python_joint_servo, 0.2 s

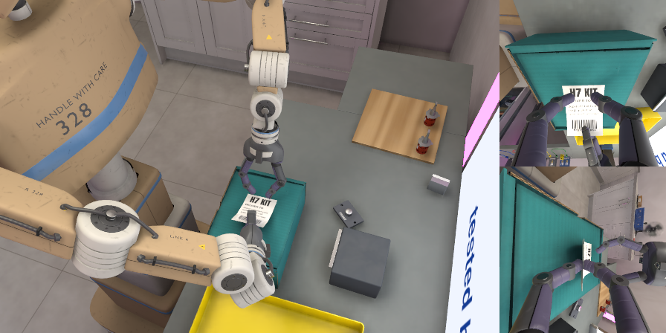R joints 74 -2 -117 28 -41 68 37, 409 -1 132, -39 73 -56, -8 58 81, 0, tips 0 -6 144, 0 6 145. L joints 88 22 -109 94 -50 0 -13, 396 91 124, 4 -34 -94, 100 10 0, 24, tips 0 20 146, 0 -20 146. Torso joints 613. Base. Camera 665 -408 985, -30 52 -80, 91 42 -7
right.servo_j([1.288, -0.040, -2.037, 0.481, -0.719, 1.190, 0.641])
right.gripper.move(0.000)
right.move_thumb(0.000, -0.006, 0.144)
right.move_index(0.000, 0.006, 0.145)
left.servo_j([1.528, 0.379, -1.909, 1.644, -0.881, -0.002, -0.227])
left.gripper.move(0.024)
left.move_thumb(0.000, 0.020, 0.146)
left.move_index(0.000, -0.020, 0.146)
torso.move(0.613)
base.move(0.000, 0.000, 0.000)

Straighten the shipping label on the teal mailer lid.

right.servo_j([1.271, -0.052, -2.069, 0.446, -0.678, 1.218, 0.661])
right.move_thumb(0.000, 0.001, 0.140)
right.move_index(0.000, -0.004, 0.140)
left.servo_j([1.510, 0.365, -1.914, 1.624, -0.868, -0.012, -0.236])
left.move_thumb(0.000, 0.021, 0.146)
left.move_index(0.000, -0.021, 0.147)
